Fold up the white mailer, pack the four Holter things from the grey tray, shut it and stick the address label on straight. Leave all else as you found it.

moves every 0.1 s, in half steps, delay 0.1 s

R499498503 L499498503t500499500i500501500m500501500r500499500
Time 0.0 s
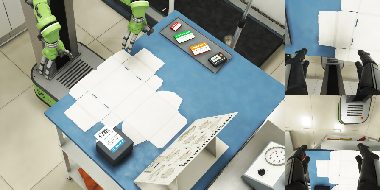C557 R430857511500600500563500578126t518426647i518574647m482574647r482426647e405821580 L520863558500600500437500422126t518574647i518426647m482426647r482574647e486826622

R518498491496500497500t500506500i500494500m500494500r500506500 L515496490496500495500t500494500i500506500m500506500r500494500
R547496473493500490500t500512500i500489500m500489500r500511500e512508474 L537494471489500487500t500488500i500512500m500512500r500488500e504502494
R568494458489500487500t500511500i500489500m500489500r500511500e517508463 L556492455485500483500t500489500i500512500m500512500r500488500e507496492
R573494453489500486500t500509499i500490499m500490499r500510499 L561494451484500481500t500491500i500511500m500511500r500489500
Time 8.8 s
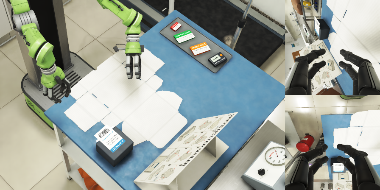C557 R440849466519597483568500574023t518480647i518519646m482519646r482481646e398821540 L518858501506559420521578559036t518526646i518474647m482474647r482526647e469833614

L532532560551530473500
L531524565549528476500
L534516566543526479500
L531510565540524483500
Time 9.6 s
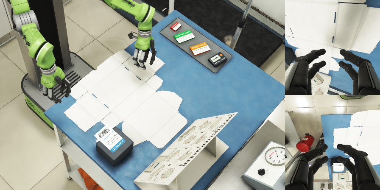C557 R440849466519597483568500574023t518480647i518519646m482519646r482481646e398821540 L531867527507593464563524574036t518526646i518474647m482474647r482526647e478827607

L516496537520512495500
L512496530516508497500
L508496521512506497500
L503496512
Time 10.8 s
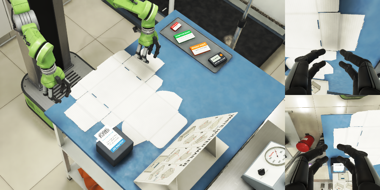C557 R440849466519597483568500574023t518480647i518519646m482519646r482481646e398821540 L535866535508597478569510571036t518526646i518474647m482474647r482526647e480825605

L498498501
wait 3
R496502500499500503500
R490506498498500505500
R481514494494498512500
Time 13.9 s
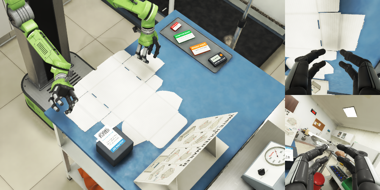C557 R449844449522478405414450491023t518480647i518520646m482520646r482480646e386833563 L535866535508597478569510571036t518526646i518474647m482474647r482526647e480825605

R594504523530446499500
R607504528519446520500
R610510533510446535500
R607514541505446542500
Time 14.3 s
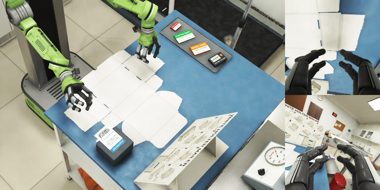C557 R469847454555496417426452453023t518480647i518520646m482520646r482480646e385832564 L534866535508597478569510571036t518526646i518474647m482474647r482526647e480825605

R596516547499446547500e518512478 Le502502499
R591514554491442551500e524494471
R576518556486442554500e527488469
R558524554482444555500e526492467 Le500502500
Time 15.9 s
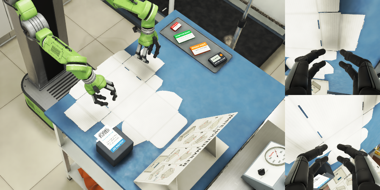C557 R489869477548587492581459541023t518480647i518520646m482520646r482480646e407826539 L535866535508597478569510571036t518526646i518474647m482474647r482526647e480825605

R465488492484460532500
R468488493489466528500
R473488495492472524500
R478488495494478519500
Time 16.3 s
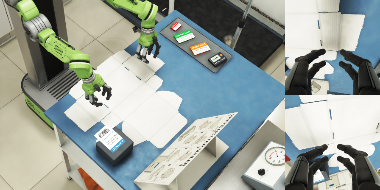C557 R482867475531595494573481566023t518480647i518520646m482520646r482480646e411823536 L535866535508597478569510571036t518526646i518474647m482474647r482526647e480825605

R482490495495482513500
R488492497496488511500
hold
hold
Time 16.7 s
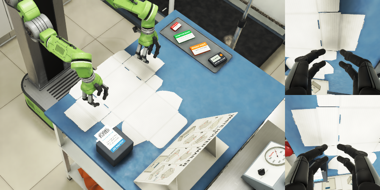C557 R478866474522597493566490574023t518480647i518520646m482520646r482480646e413821534 L535866535508597478569510571036t518526646i518474647m482474647r482526647e480825605

R499498503500500500500
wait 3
R498500501
R496498502
hold
hold
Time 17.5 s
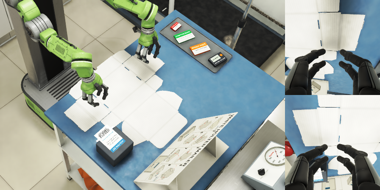C557 R478866474522597493566490574023t518480647i518520646m482520646r482480646e413821534 L535866535508597478569510571036t518526646i518474647m482474647r482526647e480825605

hold
R509524478497498495500 L522524490495500498500
R522548454497498488500 L543548479488502494500
R528564440495498485500 L558562472486502494500
R528560440492498484500 L558560472485502492500
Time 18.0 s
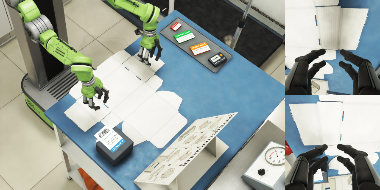C557 R480871470525596493565488575023t518480647i518520646m482520646r482480646e414822531 L539871533509596475570512571036t518526646i518474647m482474647r482526647e482826604

R521558447493500486500 L549556478488500493500
R517550461494500487500 L535550485490500494500
R507540479 L517540494493500495500
R502532495 L504532500
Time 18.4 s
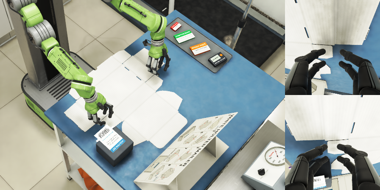C557 R486883459534593491563485576023t518480647i518520646m482520646r482480646e416821526 L549883527512594467571515569036t518526646i518474647m482474647r482526647e486825603

R501518506 L495518507
R502506517 L492504511
R504502527 L495500522
R507502532t500499500 L503500530
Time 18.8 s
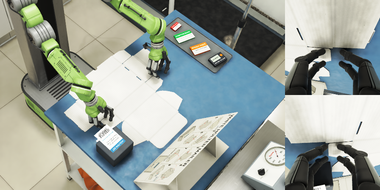C557 R486887459536593489563485576023t518481646i518520646m482520646r482480646e416822526 L549887528514593466571515569036t518526646i518474647m482474647r482526647e485826604

R509502536 L508500534t500501501
R510502539 L509500536
R510502539 L509500536
R509496536 L508496534
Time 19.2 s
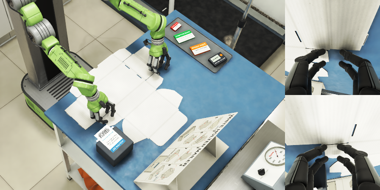C557 R488887465535593489563485576025t518479646i518520646m482520646r482480646e415824530 L550887534514593466571515569035t518525647i518474647m482474647r482526647e484827607

R506470522 L506466522
R503442507 L499436507498496501500
R506440522503500505500 L471436510494478505500
R509460551505500515500 L438462523489462510500
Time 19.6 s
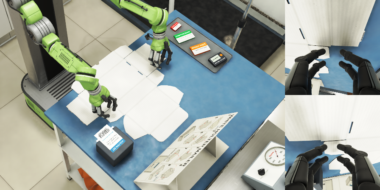C557 R490882469536593489563485576024t518479646i518520646m482520646r482480646e414824533 L552881539514593466570515569036t518526647i518474647m482474647r482526647e483828610

R513480578509502522500 L413482536486448513500
R516490592509502527500 L406490539483442515500
R519496600510502529500 L402494541482440518500
R521498599510502529500 L402496541482440518500
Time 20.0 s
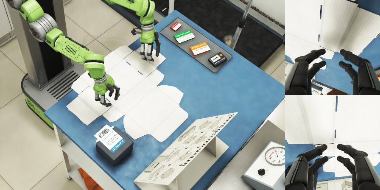C557 R492877483523597493566490575024t518480646i518520646m482520646r482480646e418822536 L537875544519591463543527586036t518526647i518474647m482474647r482526647e469832620

R521500599511502528500 L401496539484438517500
R520498591510502526500 L401496539483438515500
R511498559507500519500 L399498536483440515500
R503498525503500507500 L395502531483440515500
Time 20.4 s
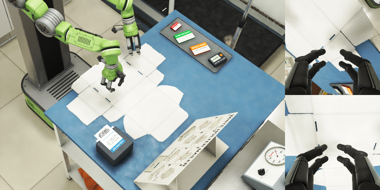C557 R495876503503600498568499573024t518480646i518520646m482520646r482480646e425819540 L517874552526589461500540592036t518526647i518474647m482474647r482526647e453834636

L391506522484440517500
L391510513483440515500
L395512509483444515500
L406512508485450514500
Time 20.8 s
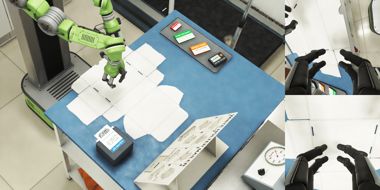C557 R496876506500600500568500573024t518480646i518520646m482520646r482480646e427818540 L496875557533587464458548577036t518526647i518474647m482474647r482526647e449831652

L436508506490466512500
L467504505495482507500
L487502502
L494500501e501506497
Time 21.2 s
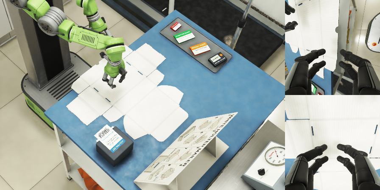C557 R496876506500600500568500573024t518480646i518520646m482520646r482480646e427818540 L482877558536587466437550560036t518526647i518474647m482474647r482526647e455830656

L496500500500500500500e500506496
L498498501e501504497
Le499500498
hold
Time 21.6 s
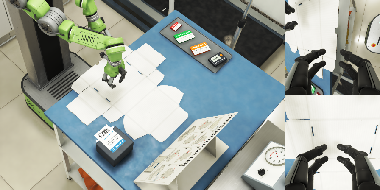C557 R496876506500600500568500573024t518480646i518520646m482520646r482480646e427818540 L482877558536587466437550559036t518526647i518474647m482474647r482526647e455831656

R498502501 L497506499499500498500
R496526495 L498536492492500493500
R493552490 L499568485486498485500
R493562490 L503574479482500482500
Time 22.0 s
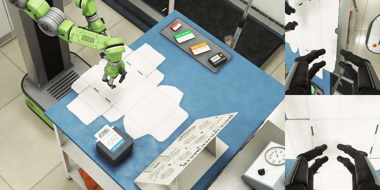C557 R496878505500600500568500573024t518480646i518520646m482520646r482480646e427819540 L482880557538585464438552558036t518526647i518474647m482474647r482526647e455831657

R494554492500500500500 L509560473483500484500
R496544495 L522534472
R497536499 L530510470
R495530503i500501501m500501501r500499501 L527490473
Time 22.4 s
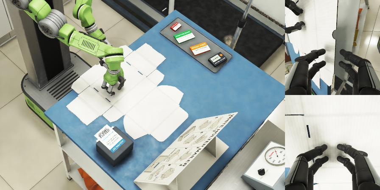C557 R495889503500600500568500573023t518480646i518519646m482519646r482481646e427820539 L484892552547577457443563552036t518526647i518474647m482474647r482526647e457832655

R495530503t500501500i500498500m500498500r500502500 L519482480
Rt500506499i500492498m500492498r500508498 L514468484
Rt500510497i500486495m500486495r500514495 L512458488t500498499
Rt500512497i500484495m500484495r500516495 L514450484504500503500
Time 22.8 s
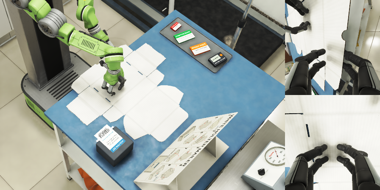C557 R495889503500600499568500573023t519480646i518519645m482518645r482482646e428820539 L488888548547577456443564552039t518529647i518474647m482474647r482526647e455833652

Rt500508498i500490497m500491497r500509497 L519448480505500506500t500495499
Rt500494504i500512505m500512505r500488505 L523450473506500508500t500494499
Rt500491506 L528458471509500509500r500497500
Rt500490506m500514504r500486504 L534464466509500509500t501494498r500496499
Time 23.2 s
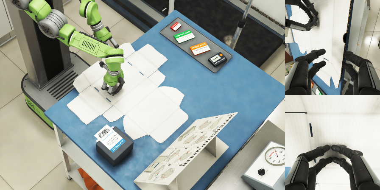C557 R495890502499600499568501574004t519487642i518506642m482507642r482493642e428820539 L491879546544580459442560555039t518529647i518474647m482474647r482529647e454833647

Rt500491505i500511503m500512503r500488503 L539472461507498510500t501493498r500495499
Rt500491505i500510503m500511503r500490503 L542484458506498508500
Rt500490504i500510503m500509503r500491502 L542492458508498507500r500495499
Ri500509503m500508503r500492502 L540504458508500507500t500494499
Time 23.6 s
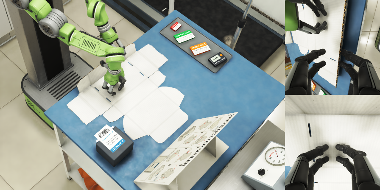C557 R495889503500600499568501574017t519483646i518516645m482518645r482482646e428820539 L498874539539585463438553557037t519527646i518474647m482474647r482527647e455834635

Rt499489504i500509503m500508503r500493502 L537514462505500506500
L534522466504500505500
Rt499488504i500509503 L531526472504498505500
Ri500510502r500495502 L520520481t499498500r500499500
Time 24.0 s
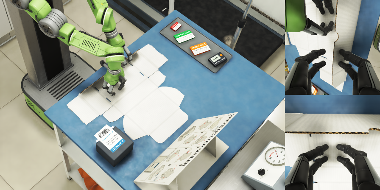C557 R496889503500600499568501573020t518483646i518518646m482519646r482479646e428820539 L505876533535588467436548560033t519524646i518474647m482474647r482525646e459833625

Rt500487503m500508502 L508508494500500500500t499499500
Rr500496502 L488492512496500497500
Rt500486503 L470478530495500494500t499500500r500499500
Ri500508503 L461470543499500498500t500501500
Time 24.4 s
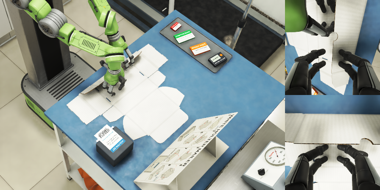C557 R496889503500600499568500573022t518482646i518520646m482520646r482479646e428820539 L506877532534588467435547560033t518523646i518474647m482474647r482524646e459833623

Rt499486503 L465468546504502505500r500501501
Rm500508502r500497502 L475472545513514509500t500501501r500502501
L486478545520530513500t500501500r500502500
Rt500488503m500507502r500498502 L496484542522544514500t500502500
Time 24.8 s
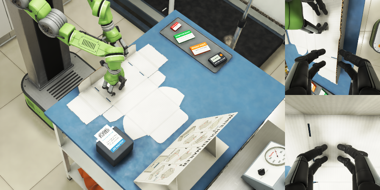C557 R496889503501600499568500573025t518480646i518520646m482521646r482478647e428820539 L499871541532589468437545563034t518524646i518474647m482474647r482525647e456833632

L499488538521550512500
Rm500506502 L500490538520554513500
Rt500489503r500498502 L501492535520552513500
Rt500490503m500505502 L502496521513534509500
